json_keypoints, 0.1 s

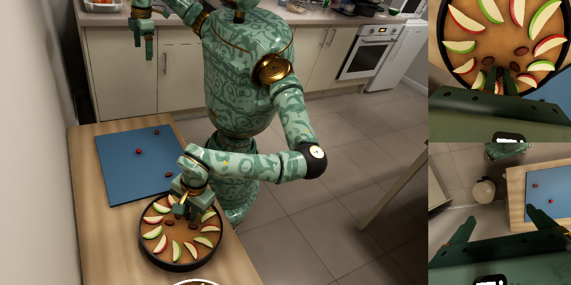R 407 -164 271, 0 0 -100, 0 100 0, 110. L 488 424 51, 0 1 -100, 42 -91 -1, 16. Base. Camera 730 792 704, -46 -60 -65, -85 50 14
{"right": {"points": [406.7, -163.5, 391.3, 406.5, -228.5, 271.3, 406.5, -98.5, 271.3]}, "left": {"points": [488.0, 423.8, 171.5, 495.1, 408.2, 51.4, 480.3, 440.5, 51.6]}, "base": [0.0, 0.0, 0.000]}

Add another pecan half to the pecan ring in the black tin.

{"right": {"points": [406.8, -163.7, 391.2, 406.7, -228.7, 271.2, 406.7, -98.7, 271.2]}, "left": {"points": [489.3, 423.9, 170.8, 498.8, 401.8, 50.6, 477.7, 447.7, 51.1]}}
